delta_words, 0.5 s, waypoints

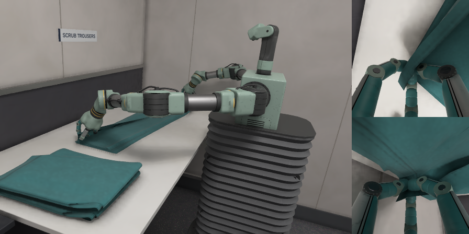R 95 465 1952, -36 79 50, -93 -31 -19, 0, tips 0 -9 143, 5 -1 140, -8 6 142. L -386 470 1071, -52 82 24, 73 29 62, 0, tips 0 9 144, 10 -4 144, -4 1 141. Base. Camera 1299, 3 31 95, 100 -8 0

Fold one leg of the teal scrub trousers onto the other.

R left 1 down 6 away 1 tipaway 0 open 26t500522484i473489477m529482473 L left 3 down 4 away 1 tipaway 0 open 31t500475482i465519468m527513475
